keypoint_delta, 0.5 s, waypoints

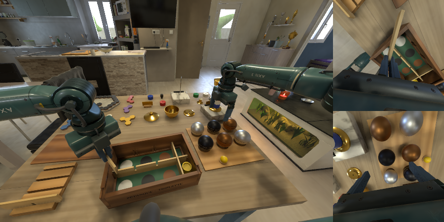R 264 336 476, 0 100 0, 23 0 -97, 110. L -187 318 212, 0 100 -1, 67 1 74, 5. Base. Camera 487, 0 57 82, 100 0 0

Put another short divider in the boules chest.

R500500500500501500501501500 L653514523503500488498501515 B500500500
